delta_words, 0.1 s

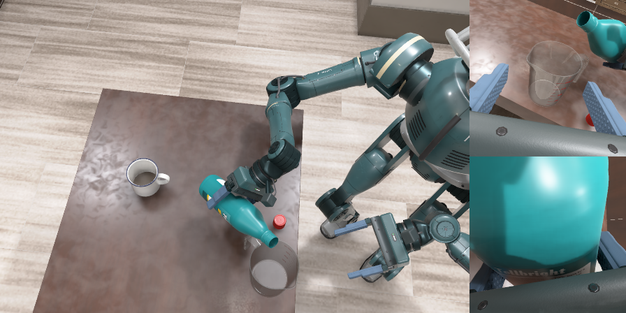R 3 1051 426, -66 66 -36, -69 -72 -7, 83. L 276 974 289, -92 35 -18, -20 0 98, 88. Camera 1197, 2 88 48, 100 -3 0

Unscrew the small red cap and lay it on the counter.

R left 1 up 7 away 3 tipaway 5 tipleft 4 close 9 L right 5 up 5 near 5 tipleft 2
